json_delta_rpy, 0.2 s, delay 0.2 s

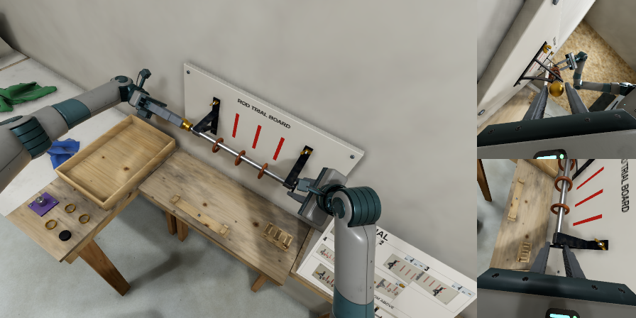R 701 -98 318, 43 45 -78, 86 5 50, 33. L 679 305 319, 5 -100 0, -67 -3 74, 45. Base. Camera 231 -115 951, 56 25 -79, 56 -82 14

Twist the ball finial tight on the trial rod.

{"right": {"grip": 0.18}, "left": {"rotation": {"roll": 0.2, "pitch": -0.9, "yaw": 0.0}, "grip": 0.19}}
